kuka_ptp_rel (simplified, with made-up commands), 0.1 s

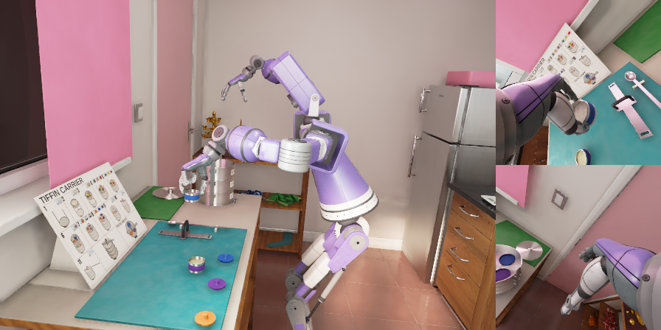R joints 19 124 32 89 115 -76 17, 464 -370 480, 0 0 -100, 100 0 0, 96, tips 15 -12 123, 21 106 124, 4 106 125, -13 107 122. L joints 129 77 -101 117 58 -75 45, 495 376 205, -3 24 -97, -99 -11 0, 29, tips 15 -17 124, 15 -78 126, 6 -44 63, -10 -42 56. Torso joints 445. Base. Camera 197 1581 623, 9 -97 -24, -99 -10 6

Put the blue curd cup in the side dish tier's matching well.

L: PTP_REL {A1 0.09, A2 -1.97, A3 1.24, A4 0.67, A5 1.42, A6 0.10, A7 -1.11}
L: GRIP(14.4)
